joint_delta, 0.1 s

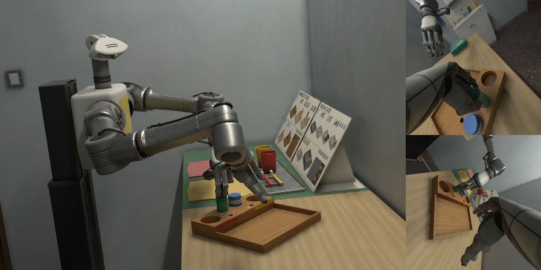R joints 17 85 -1 73 133 -90 -109, 531 -619 966, 45 18 -87, -9 98 15, 104, tips 9 -10 133, 25 112 135, 6 113 135, -11 113 131. L joints 87 -1 -77 89 65 -53 28, 444 -362 891, 0 -1 -100, -10 99 -1, 29, tips 15 -27 134, 26 -72 136, 7 -72 135, -12 -47 60. Torso joints 645. Base. Camera 396 -1998 1416, 0 98 -20, 100 -2 -10

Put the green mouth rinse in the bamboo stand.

Rt500500500i500500500m500500500r500500500 L498499499499499501500485t498487497i499507498m500506498r500500500
